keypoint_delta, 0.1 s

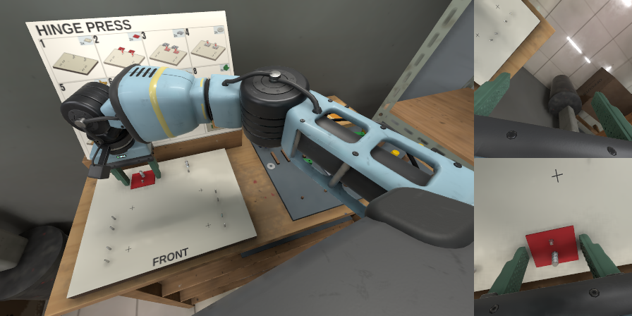R -252 384 278, 0 100 1, -96 0 -30, 69. L -394 177 38, 0 100 -1, -65 0 -76, 110. Base. Head -25 48. Camera 419, 0 74 67, 100 0 0

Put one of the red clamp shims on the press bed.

R500496500505501502495501499
